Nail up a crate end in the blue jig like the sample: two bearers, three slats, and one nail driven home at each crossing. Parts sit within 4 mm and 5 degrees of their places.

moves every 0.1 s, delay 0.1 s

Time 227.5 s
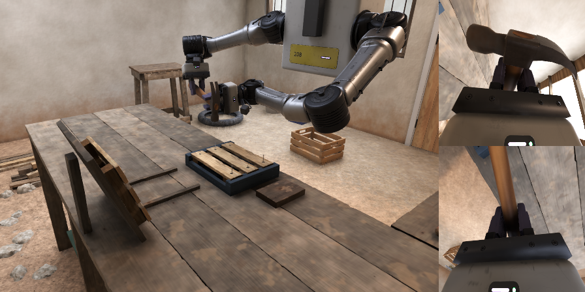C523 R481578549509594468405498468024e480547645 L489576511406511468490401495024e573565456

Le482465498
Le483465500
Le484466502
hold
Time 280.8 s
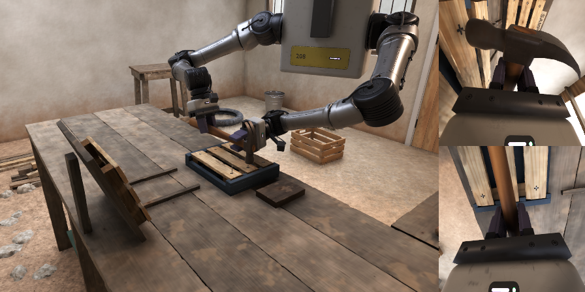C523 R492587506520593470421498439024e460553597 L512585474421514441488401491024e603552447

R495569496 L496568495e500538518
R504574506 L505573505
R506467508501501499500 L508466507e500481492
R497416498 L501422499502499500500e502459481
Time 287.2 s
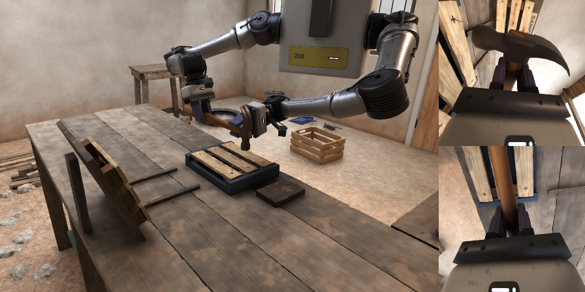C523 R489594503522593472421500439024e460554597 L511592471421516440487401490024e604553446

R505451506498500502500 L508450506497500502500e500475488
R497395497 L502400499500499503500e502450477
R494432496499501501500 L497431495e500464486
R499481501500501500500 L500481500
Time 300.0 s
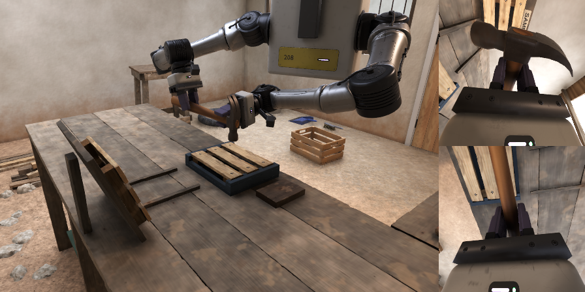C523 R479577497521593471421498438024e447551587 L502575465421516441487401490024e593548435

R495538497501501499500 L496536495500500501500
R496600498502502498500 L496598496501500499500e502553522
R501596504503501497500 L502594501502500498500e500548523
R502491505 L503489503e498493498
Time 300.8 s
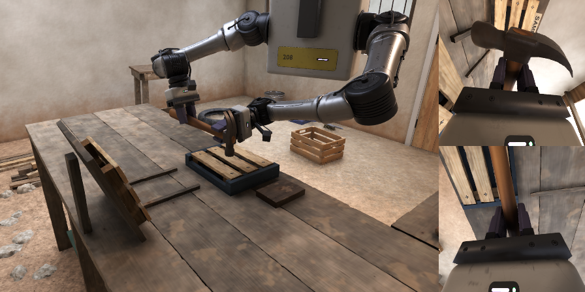C523 R477602495522593472421501439024e451560588 L499600463421519442486402488024e593561440

R505444507499501502500 L507441506497499503500e499471487
R496398499 L499400498e500451478
R494439496499501501500 L495436494499500502500e500468487
R500487501 L501484499
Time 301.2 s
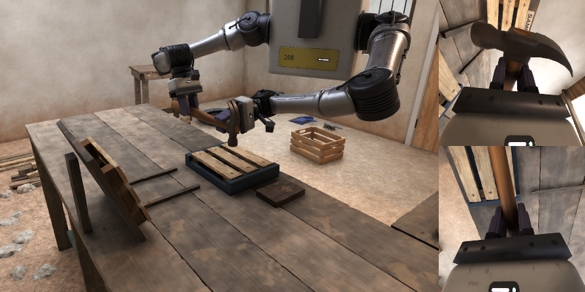C523 R477576496520593470421497439024e447552587 L500575464421515441488401490024e593548435

hold
R500502502501501500500
hold
hold
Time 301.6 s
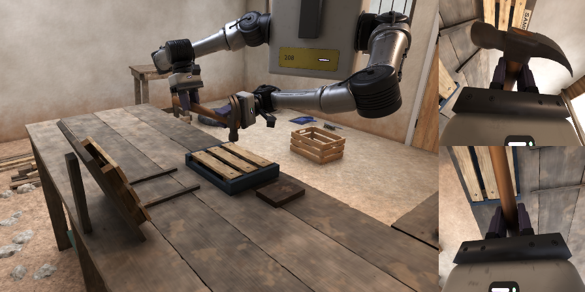C523 R479576497520593470421497439024e447552587 L501575465421515441488401490024e593548435

L500500499497500504500
L500499499495500507500
L499499498495500506500e506518504
Le512529506
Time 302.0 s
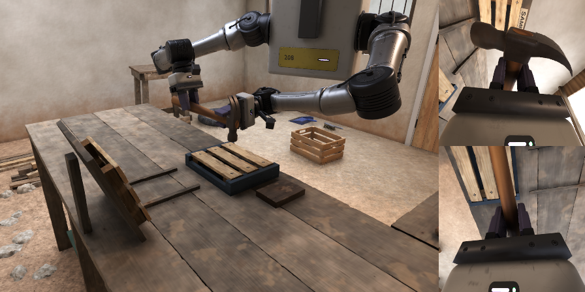C523 R479577497519593469421496439024e447551587 L501575465420509441493400494024e594551436

Le515534508
L501500499e515534510
Le514533512
R499502501501501499524 Le514533513
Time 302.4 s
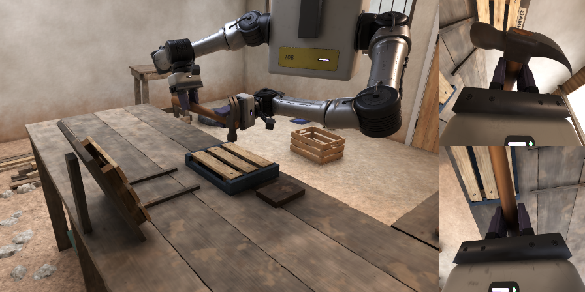C523 R479577497519593470421496439024e447551587 L501575465420509441493400494024e600565439

L500499498497499504500e511526511
L500499499495499507500
L500498498494499507500
hold
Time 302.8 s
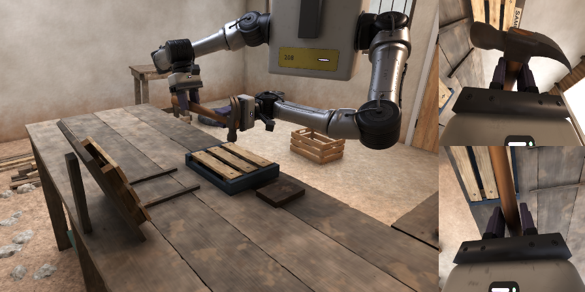C523 R478577497519593470420497439040e447551588 L501575464420501440500400500024e603572443

R499496501501500499500 L499499500
R497487503
R494477507
R491470512
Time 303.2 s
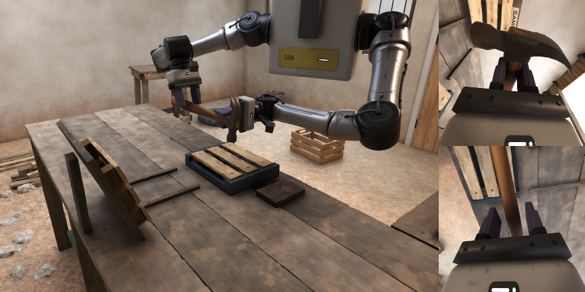C523 R477571499520593470420498439048e446549588 L501575464420500440500400500024e603572443

R486469519
R482473525
R480479529 L497499499499502501500
R479484529 L492498496499504503500
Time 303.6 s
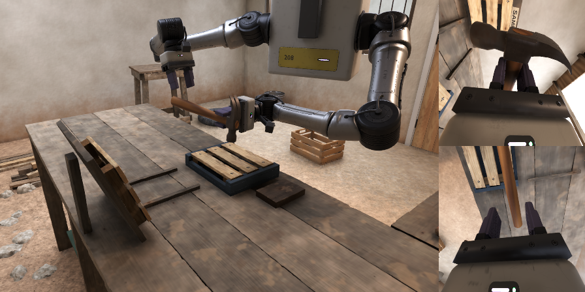C523 R471561507520593470420498439048e445541596 L501575465420500441500400500024e603572443

R482488524 L486497492499507504500
R487492518 L479496488498511506500
R492495510 L477497485497514506500
L478498484496516505500
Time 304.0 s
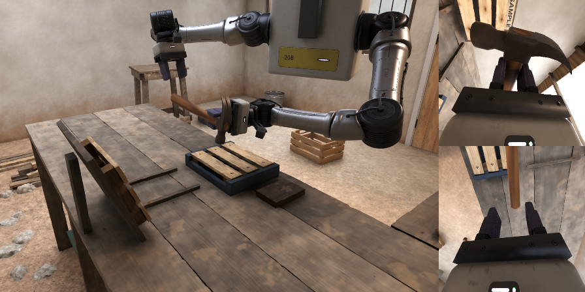C523 R464556518520593470420498439048e448529611 L492574460411491455509400502024e604569440

R499500500 L480498483497517504500e503485490
L482499482498518502500e503485490
L486500480498518499500e505485490
L491502478499517496500e507487490
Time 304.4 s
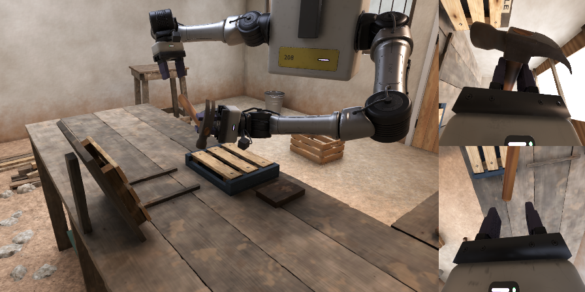C523 R464556518520593471420498439048e448529611 L485574454403487478513401502024e604564437

L496503477499516493500e509487490
L500505475499514490500
L505505473499512487500
L508507471499510485500
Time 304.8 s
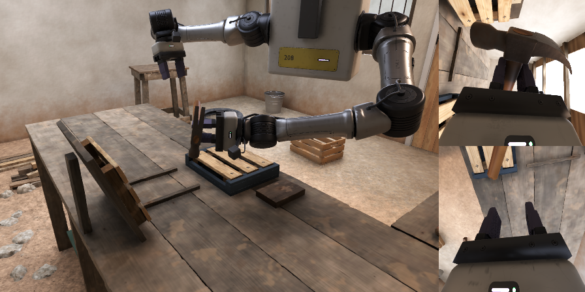C523 R464556518520593471420498439048e448529611 L484576444400499501501400502024e608559433

L512508470499508484500
L515509470498506484500
L518508470497504484500e510481490
L520508468496503483500
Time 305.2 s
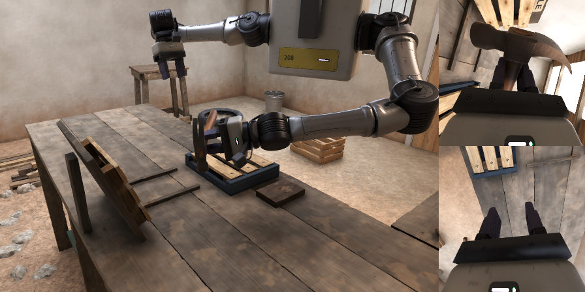C523 R464556518520593471420498439048e448529611 L489580431404524513477403505024e614556430

L523509468496503482500
L525509468496502483500
L526510469494502483500
L528509469494502483500
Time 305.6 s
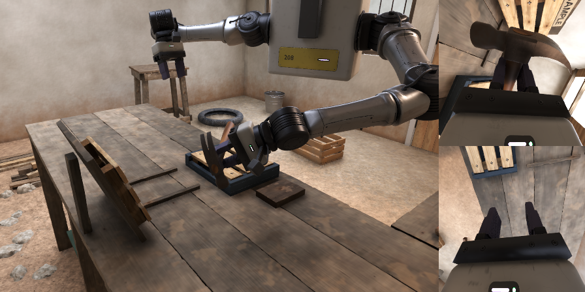C523 R464556518520593471420498439048e448529611 L501586416416552514449415514024e618544425

L530509469494502483500
L532509469493502483500
L533509470492503484500
L533508472492504484500
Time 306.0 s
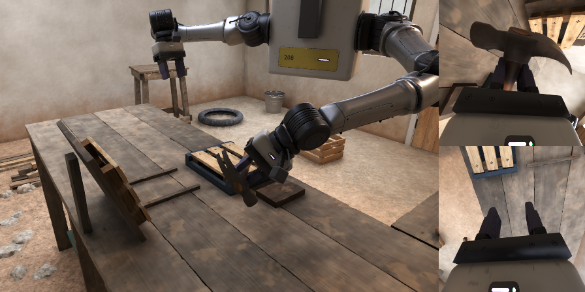C523 R464556518520593471420498439048e448529611 L513590404431571511432430523024e620538424

L535508473493505484500
L536508473493505484500
L537508473493506484500
L538507475493507485500
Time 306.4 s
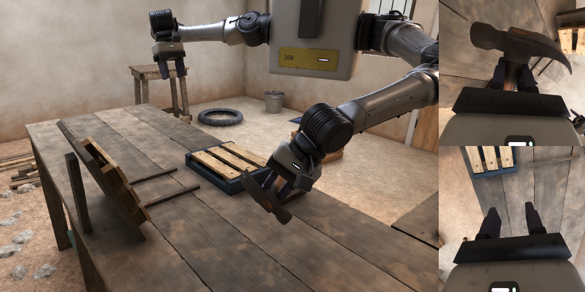C523 R464556518520593471420498439048e448529611 L529594392451587507420452535024e623533422

L539508476494508485500
L539508478495508484500
L540507479496508484500
L541507479496508484500
